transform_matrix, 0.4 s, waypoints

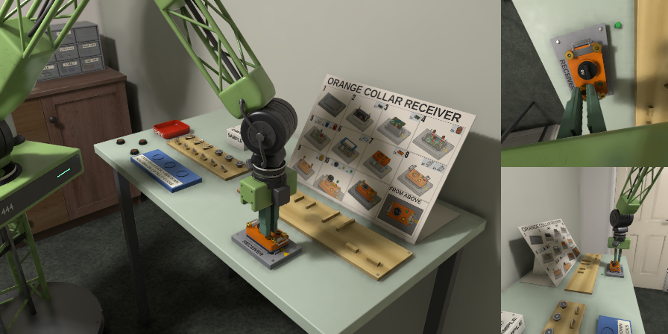R 852 -15 868, 0 0 -100, 52 85 0, 9. Camera 1069 -729 1410, -30 84 -46, 94 33 -1
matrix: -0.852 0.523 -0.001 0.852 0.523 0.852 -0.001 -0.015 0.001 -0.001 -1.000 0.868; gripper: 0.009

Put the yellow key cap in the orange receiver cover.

matrix: -0.852 0.524 0.000 0.852 0.524 0.852 -0.001 -0.016 0.000 -0.001 -1.000 0.860; gripper: 0.000
